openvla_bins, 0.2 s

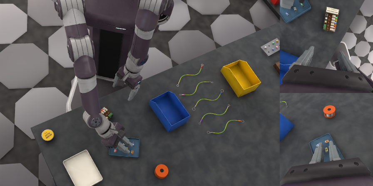R -53 228 1578, 57 59 57, -35 80 -48, 21. L -71 -10 1631, -29 60 74, -73 -64 24, 80. Camera 1526, 12 -46 -88

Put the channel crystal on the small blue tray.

121 117 115 129 128 128 57 128 128 128 128 128 128 218
